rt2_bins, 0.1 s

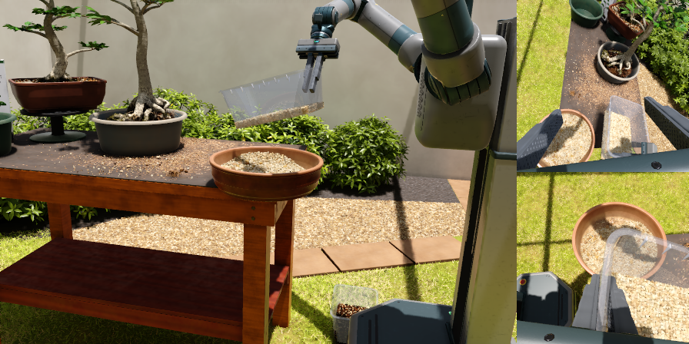R 457 -42 1068, 10 56 -82, 97 -22 -4, 12. L 534 165 1465, 61 -29 -74, 10 -90 43, 128. Camera 276 1392 1203, 22 -94 -27, -97 -23 2

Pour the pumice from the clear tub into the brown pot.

0 122 144 134 130 134 125 255 128 128 128 128 128 128 0
